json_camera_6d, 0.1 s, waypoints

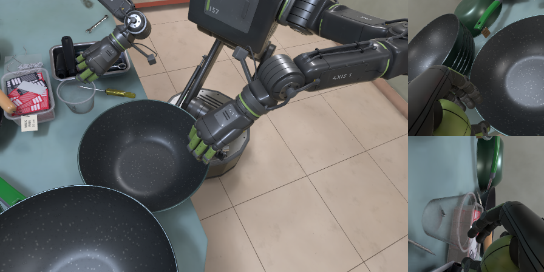R -366 -194 832, -81 19 55, -23 76 -60, 28, tips 15 25 124, 24 68 126, 6 69 125, -10 40 66, -22 39 60. L 6 18 610, -16 52 84, 89 -29 36, 26, tips 15 -26 124, 21 -67 125, 4 -67 125, -12 -68 121, -28 -70 109. Camera 750, 16 -53 -83
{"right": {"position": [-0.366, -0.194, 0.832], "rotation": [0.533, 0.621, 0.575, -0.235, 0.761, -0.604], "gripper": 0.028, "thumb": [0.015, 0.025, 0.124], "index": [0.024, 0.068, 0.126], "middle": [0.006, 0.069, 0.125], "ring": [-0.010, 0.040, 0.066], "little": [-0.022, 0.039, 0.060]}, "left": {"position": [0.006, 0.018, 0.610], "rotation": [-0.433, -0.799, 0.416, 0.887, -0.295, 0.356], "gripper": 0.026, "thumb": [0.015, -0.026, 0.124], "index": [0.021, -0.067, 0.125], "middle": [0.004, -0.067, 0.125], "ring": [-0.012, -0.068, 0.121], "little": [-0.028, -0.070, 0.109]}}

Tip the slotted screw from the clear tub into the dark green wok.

{"right": {"position": [-0.367, -0.189, 0.840], "rotation": [0.537, 0.617, 0.574, -0.233, 0.763, -0.603], "gripper": 0.020, "thumb": [0.016, 0.033, 0.123], "index": [0.023, 0.063, 0.125], "middle": [0.006, 0.065, 0.124], "ring": [-0.010, 0.041, 0.066], "little": [-0.021, 0.039, 0.060]}, "left": {"position": [0.006, 0.018, 0.611], "rotation": [-0.432, -0.800, 0.415, 0.887, -0.294, 0.356], "gripper": 0.026, "thumb": [0.015, -0.026, 0.124], "index": [0.021, -0.067, 0.125], "middle": [0.003, -0.067, 0.125], "ring": [-0.012, -0.068, 0.121], "little": [-0.028, -0.069, 0.110]}}
